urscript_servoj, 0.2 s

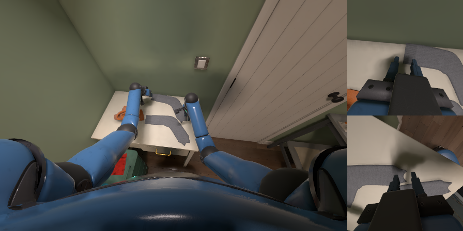R joints -16 19 89 -2 -105 75, 548 -92 914, 7 -2 -100, -86 -51 -5, 34. L joints 4 35 59 13 -64 -18, 751 222 921, 51 -16 -84, -21 -98 6, 34. Torso joints 737. Base. Head 1 58. Camera 101 1 1649, 53 1 -85, 2 -100 0
servoj([-0.2752, 0.3394, 1.5536, -0.0360, -1.8299, 1.3028]) # right
rq_move(164) # right
servoj([0.0768, 0.6077, 1.0341, 0.2259, -1.1146, -0.3183]) # left
rq_move(163) # left
set_torso([0.737])
set_base([0.000, 0.000, 0.0000])
set_head([0.0245, 1.0132])

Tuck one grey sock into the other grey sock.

servoj([-0.3072, 0.3881, 1.4568, 0.0034, -1.7756, 1.4697]) # right
servoj([0.0519, 0.6804, 0.8470, 0.2810, -0.9610, -0.3731]) # left
set_base([0.000, 0.000, 0.0001])
